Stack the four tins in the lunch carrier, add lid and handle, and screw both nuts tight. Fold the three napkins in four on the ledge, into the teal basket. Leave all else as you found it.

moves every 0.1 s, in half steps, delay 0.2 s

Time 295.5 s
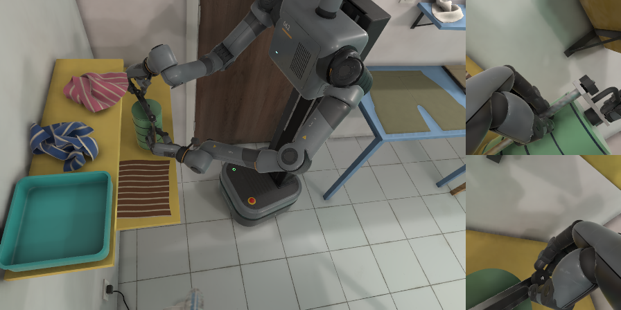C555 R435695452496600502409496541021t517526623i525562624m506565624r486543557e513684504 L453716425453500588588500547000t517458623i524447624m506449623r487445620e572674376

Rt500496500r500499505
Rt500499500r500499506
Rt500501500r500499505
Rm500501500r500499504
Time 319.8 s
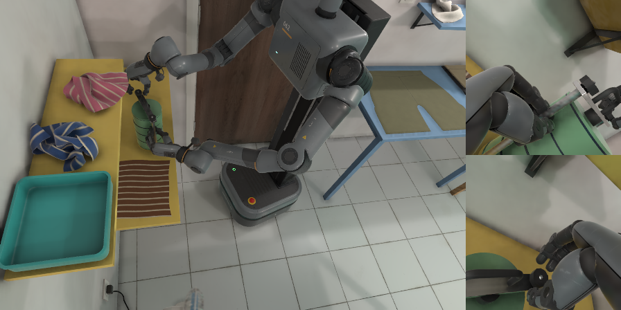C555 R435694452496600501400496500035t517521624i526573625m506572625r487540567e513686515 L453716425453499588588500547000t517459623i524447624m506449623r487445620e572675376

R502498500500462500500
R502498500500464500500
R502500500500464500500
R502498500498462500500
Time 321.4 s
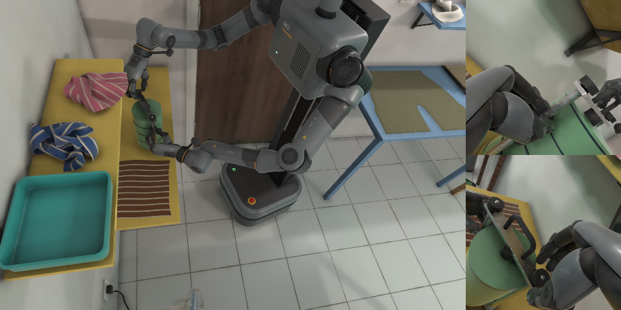C555 R436695452498600497455496411035t517521624i526573625m506572625r487540567e507680531 L453716425453499588588500547000t517459623i524447624m506449623r487445620e572675376

R502498500
hold
hold
R502500498t500503500i500498500m500497500
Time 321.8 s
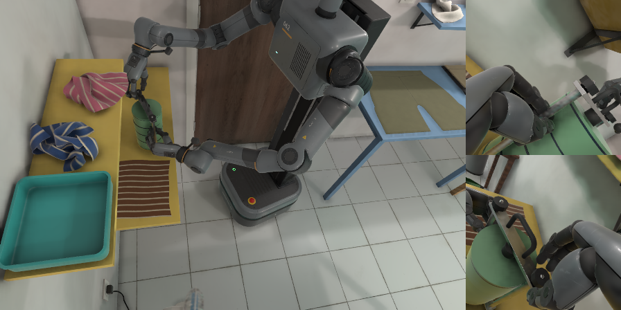C555 R436695452498600496456496410035t517521624i526573625m506572625r487540567e507680531 L453716425453499588588500547000t517459623i524447624m506449623r487445620e572675376

Rt500505500i500495500m500495500
Rt500505500m500495500
R502498500498500500500t500505500i500495500m500495500
Rt500504500i500495500m500495500
Rt500499500i500495500m500495500
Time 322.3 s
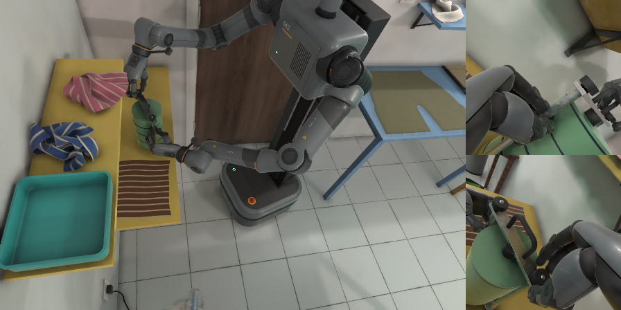C555 R436695452498600496456496410026t517526624i525568625m506568625r487540567e507680531 L453716425453499588588500547000t517459623i524447624m506449623r487445620e572675376

Ri500495500m500495500
Ri500495500m500497500
R502500500t500503500i500499500m500499500
R502500502500502500500t501510498i500497499m500496498r500500499
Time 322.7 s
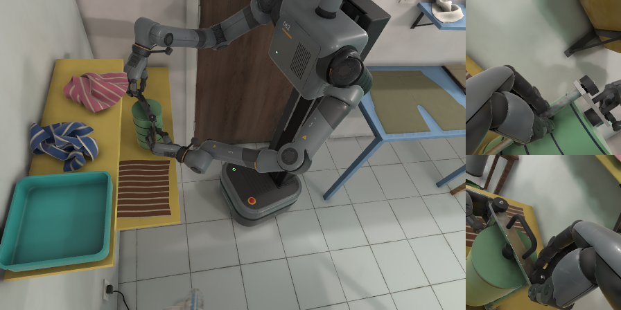C555 R436695452498600496456495410021t517525624i525563625m506563625r487540567e507680531 L453716425453499588588500547000t517459623i524447624m506449623r487445620e572675376

R502500502500516500500t501516496i500494498m500493497r500500497
R502498500500530500500t501516495i499492497m500492496
R502498500500536500500t501516496i499491497m500491497r500500497
R502498500500536500500r500500497
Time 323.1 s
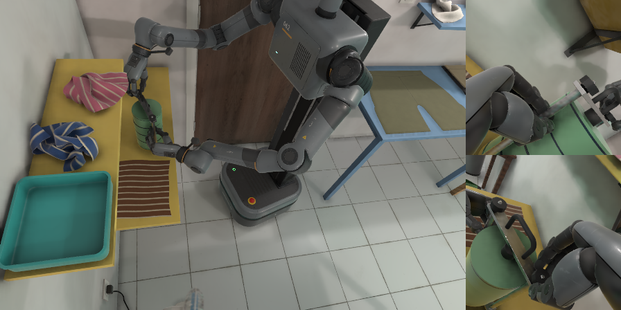C555 R436695452498600496449495414017t517528623i525562625m506562625r487540565e509681531 L453716425453499588588500547000t517459623i524447624m506449623r487445620e572675376

R502498500502538500500t501512497i499493498m500493497r500500497
R502498500502538500500r500500497
R502498500500536500500r500500497
R502498500500536500500
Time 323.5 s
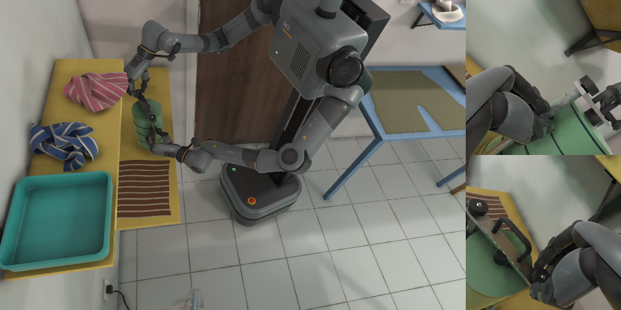C555 R436695452497600497427496431017t516528623i525562625m506562625r487540561e512684529 L453716425453499588588500547000t517459623i524447624m506449623r487445620e572675376

R502498500500538500500t502513497i499492498m500492497r500501498
R500498500500538500500r500501498
R500498500502536500500
R502498502502536502500m500493497r500501499
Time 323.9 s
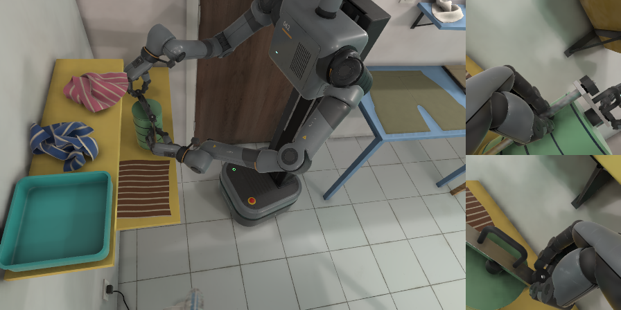C555 R436695452497600497411496454017t517528624i525562625m506562625r487541558e513686524 L453716425453499588588500547000t517459623i524447624m506449623r487445620e572675376

R502498502500538502500
R502498502500538500500
R502498500500536500500
R500498500502536500500e494496475
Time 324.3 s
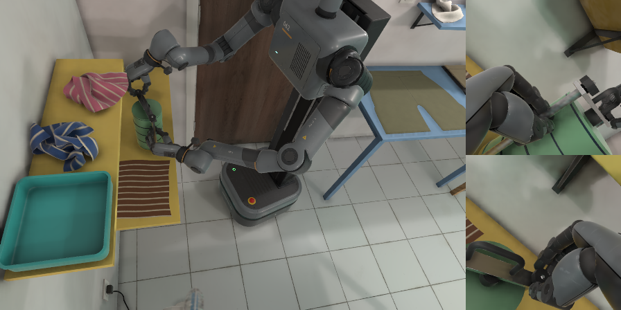C555 R436695452496600499402496480017t517528624i525562625m506561625r487542557e514687519 L453716425453499588588500547000t517459623i524447624m506449623r487445620e572675376

R502498502502538500500
R502498502500538500500
R502498502500538500500
R500496502500536500500
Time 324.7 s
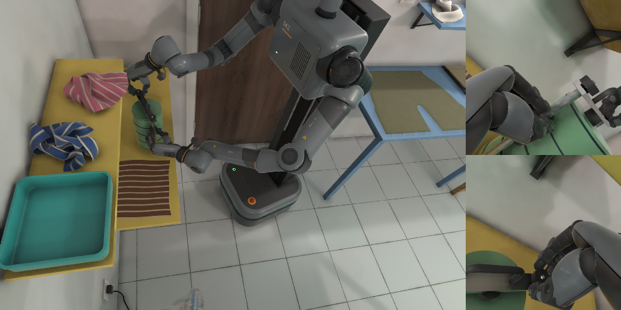C555 R436695453496600500400496508017t517528624i525562625m506561625r487542557e514686513 L453716425453499588588500547000t517459623i524447624m506449623r487445620e572675376

R500496502502536500500
R502496502502534500500
R502496502500522500500t502516495
Rt504518495i499492497m500493497
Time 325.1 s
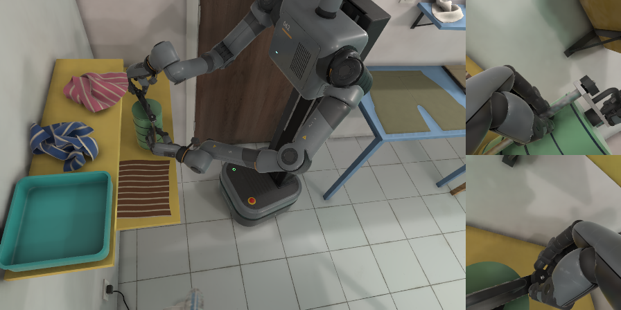C555 R435695453496600502406496535017t516527624i525561625m506561624r487542557e513685506 L453716425453499588588500547000t517459623i524447624m506449623r487445620e572675376

Rt505520494i499491497m500492497
hold
Rt504515496i499493498m500494498
Rt501505499i500498499m500498499
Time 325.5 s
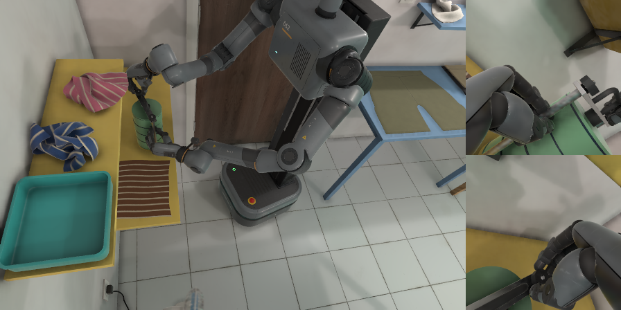C555 R435695453497600502409496541017t515527624i525561625m506561624r487542557e513684505 L453716425453499588588500547000t517459623i524447624m506449623r487445620e572675376

Rt500499500i500501500m500501500
Rt500499500i500501500m500502500 Lt504476489r500503499
Rt500499500i500502500m500502500
Rt500498500i500502500m500503500
Rt500495500i501507500m500507500r500499501
Rt501494500i501508500m500509500r500499505
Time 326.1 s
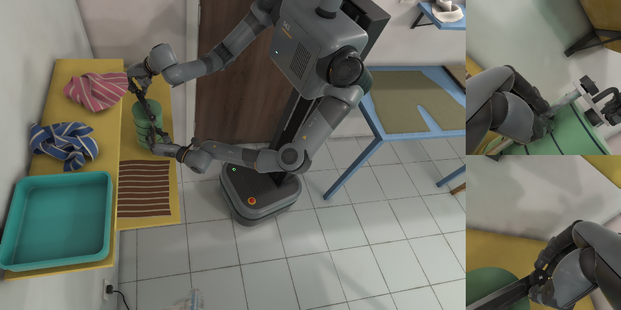C555 R435695453497600502409496541022t515525624i525564625m506563625r487542557e513684505 L453716425453500588588500547000t517458623i524447624m506449623r487445621e572675376

Rt501497500r500499505
Rr500499506
Rt501501500r500499505
hold
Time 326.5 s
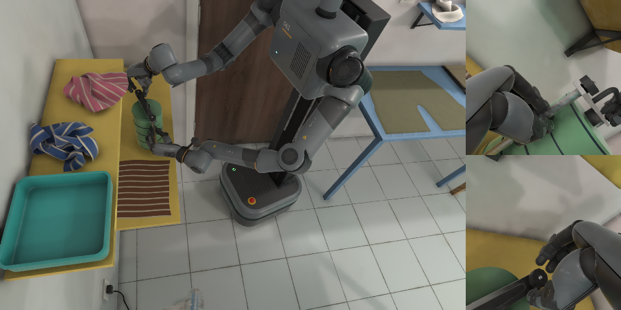C555 R435695453497600502409496541034t516520624i526571625m506571625r487541561e513684505 L453716425453500588588500547000t517458623i524447624m506449623r487445621e572675376

Rr500500502
Rr500500501
Rr500500501
R502496500
R502496500500498500500 Lr500504498
R502496498500486500500
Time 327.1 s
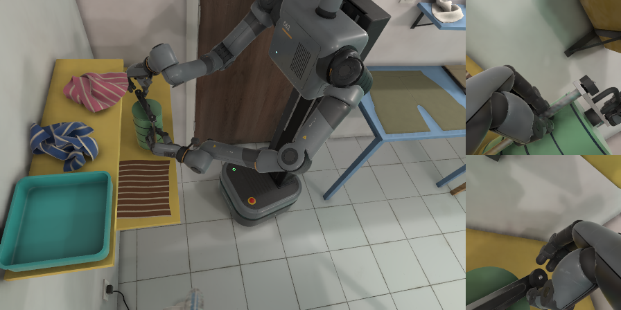C555 R435695453497600502409496541035t517521624i526572625m506572625r487540566e513684505 L453716425453500588588500547000t517458623i524447624m506449623r487445621e572675376

R502500498500472500500
R502500500500464502500
R502500500500462502500e502506540
R502498500500462500500
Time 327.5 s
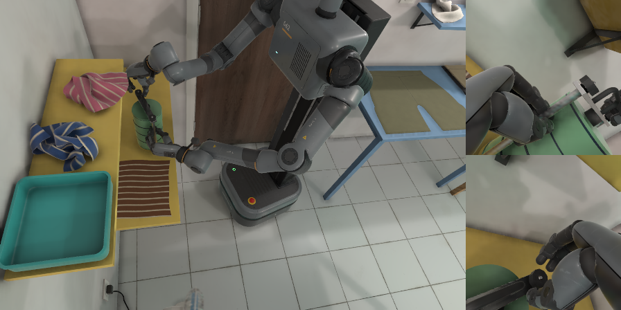C555 R436695453496600501404496527035t517521624i526572625m506572625r487540567e514686509 L453716425453499588588500547000t517458623i524447624m506449623r487445620e572675376

R502500500500462500500
R502498500500462500500
R502498500500462500500
R502498500498464500500
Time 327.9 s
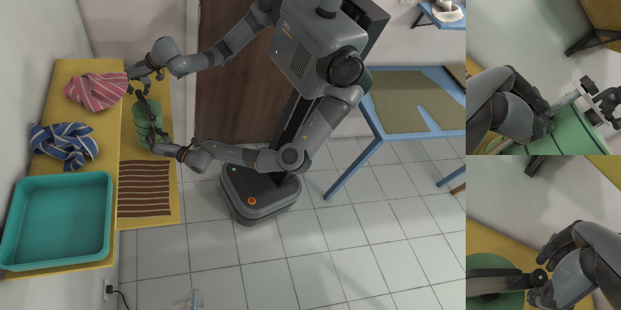C555 R436695453496600500400496499035t517521624i526572625m506572625r487540567e514686516 L453716425453499588588500547000t517458623i524447624m506449623r487445620e572674376

R502500500498464500500
R502500500500464500500
R502498500500462500500
R502498500500462500500
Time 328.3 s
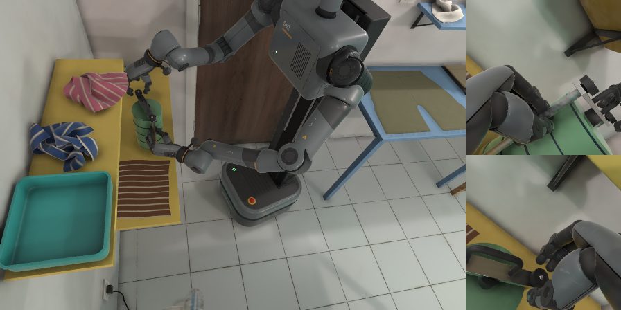C555 R436695453496600499403496475035t517521624i526572625m506572625r487540567e514686521 L453716425453499588588500547000t517458623i524447624m506449623r487445620e572674376

R502498500498464500500
R502498500498464500500
R502498500500464500500
R502500500500464500500 Lt506476490r500504498
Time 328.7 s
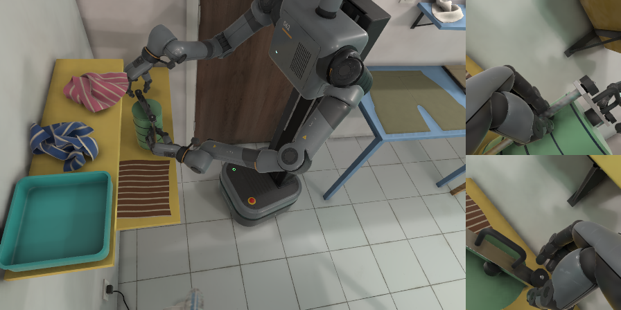C555 R436694452496600498416496447035t517521624i526572625m506572625r487540567e512685527 L453716425453499588588500547000t517458623i524447624m506449623r487445620e572674376

R500500500500462500500
R500500500500462500500
R502500500500464500500
R502500502498464500500
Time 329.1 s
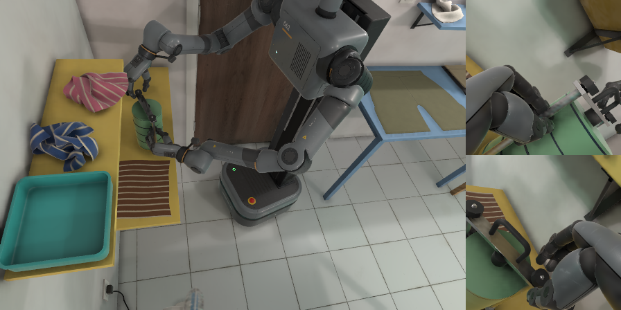C555 R436695452497600497431496428035t517521624i526572625m506572625r487540567e511683530 L453716425453499588588500547000t517458623i524447624m506449623r487445620e572675376

R502500500498466500500
R502500500500478500500
hold
hold
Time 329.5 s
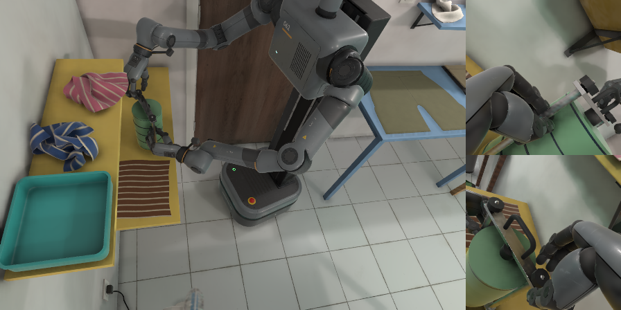C555 R436695452498600496455495411035t517521624i526572625m506572625r487540567e507679532 L453716425453499588588500547000t517458623i524447624m506449624r487445620e572674376

Rt500504500i500497500m500497500
Rt500506500i499495500m500495500
Rt500506500i499495500m500495500
R502500500500500498500t500506500i499494500m500495500
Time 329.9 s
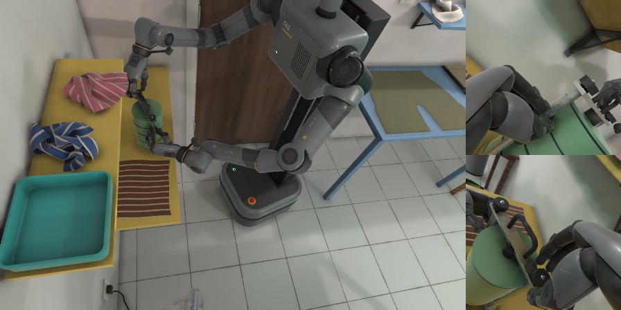C555 R436695452498600496456495410029t517524624i526569625m506570625r487540567e507679532 L453716425453499588588500547000t517458623i524447624m506449624r487445620e572674376

Rt500502500i499494500m500495500
Rt500499500i499494500m500495500
Ri500499500m500495500
Rt500504499i500498499m500499499
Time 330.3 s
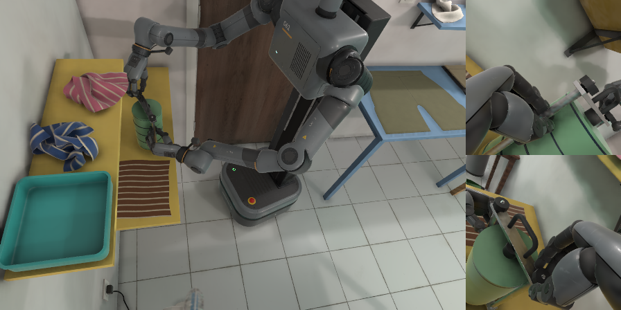C555 R436695452499600496456496410021t517527624i525563625m506564625r487540567e507679532 L453716425453499588588500547000t517458623i524447624m506449624r487445620e572674376

Rt501512497i500495498m500497498r500500499
R502498502500504500500t502517496i499492498m500495498r500500497
R500498500500516502500m500494498
R500498500500530502500t502514497r500500497
R500498500500536500500r500500497
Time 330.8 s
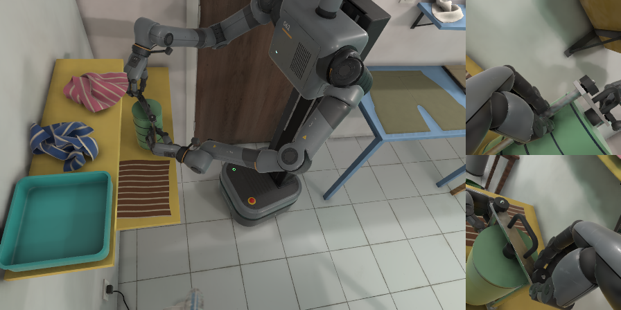C555 R436695452499600496454496411018t516529624i525563625m506563625r487540565e508680532 L453716425453499588588500547000t517458623i524447624m506449624r487445620e572674376

R500498500500538500500r500500497
R500498500500538500500
R500498500500538500500r500500497
R500498500500536500500
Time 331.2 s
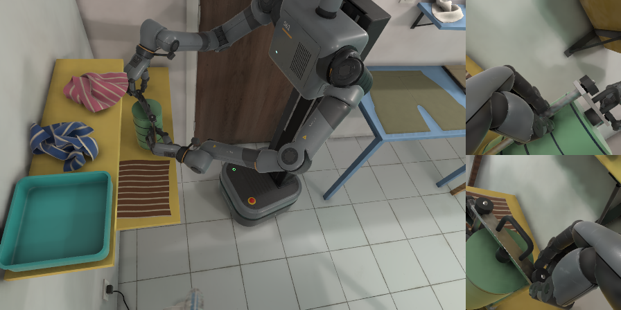C555 R436695452498600496432496427017t517529624i525563625m506563625r487540561e511683530 L453716425453499588588500547000t517458623i524447624m506449624r487445620e572674376

R502498500500536502500
R500498500502538502500t501514496r500501498
R500498500502538500500
R500498502500536500500
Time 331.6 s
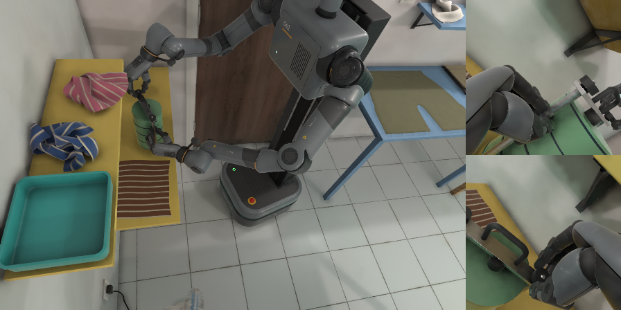C555 R436695452497600497415496448017t517529624i525563625m506563625r487540559e513685526 L453716425453499588588500547000t517458623i524447624m506449624r487445620e572675376

R500498502500536500500i499492497r500501499
R500498502502536500500r500502499
R500498502502538500500
R502496502500538500500
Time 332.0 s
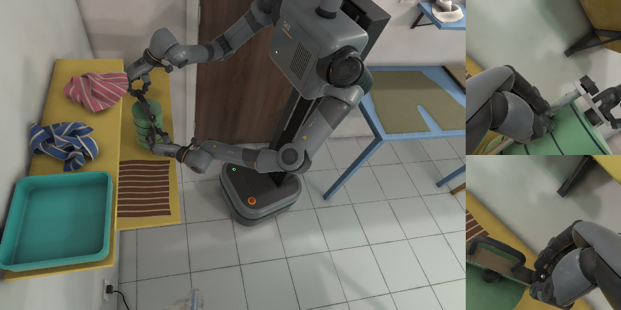C555 R436695452496600498404496473017t516529624i525563625m506563625r487542557e514686521 L453716425453499588588500547000t517458623i524447624m506449624r487445620e572675376

R502496502500538500500t502516495i499491497m500494497
R500496502500538500500t502515496i499492498
R500496502502536500500t502513496m500495498
R500496502502536502500t502515496i499491498m500495498
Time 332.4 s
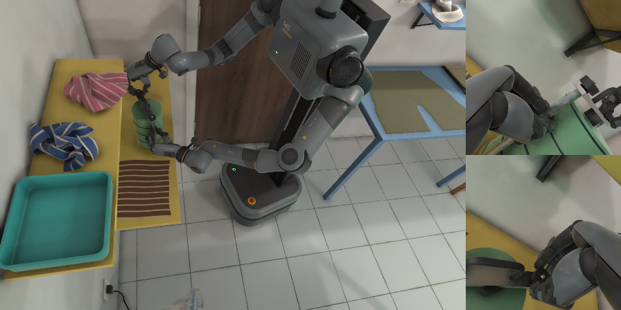C555 R436695453497600500400497501017t517529624i525563625m506562624r486543556e514686514 L453716425453499588588500547000t517458623i524447624m506449624r487445620e572675376

R502496502500538502500t501517495i499490497m500494498
R502496502500538500500t501520494i499490496m500493497
R502496502500534500500
R500496502502520500500t503520494e491490487
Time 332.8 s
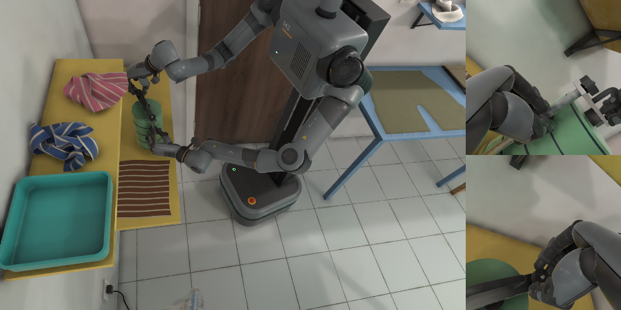C555 R436695453496600501403496526017t517528624i525562625m506562624r486543556e514686509 L453716425453499588588500547000t517458623i524447624m506449624r487445620e572675376

R502496502502508500500i499490497
hold
hold
hold
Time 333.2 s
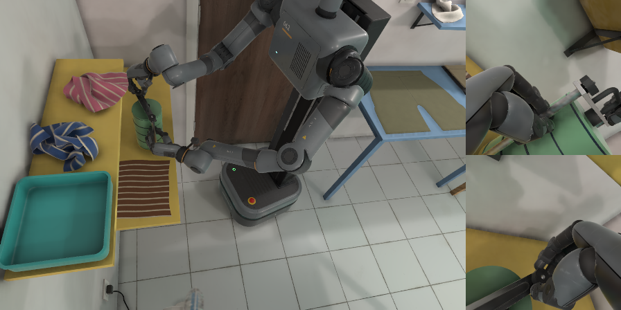C555 R436695453496600502409496541017t515529624i525562625m506562624r486543556e513684505 L453716425453499588588500547000t517458623i524447624m506449624r487445620e571674376

R500496502t504515496i499493498m500495498
Rt501505499i500497499m500498499
Rt500499500i500501500m500501500
Rt500499500
Rt499499500i500502500m500502500
Rt500499500i500503500m500503500
Rt500496499i501506500m500506500r500499502
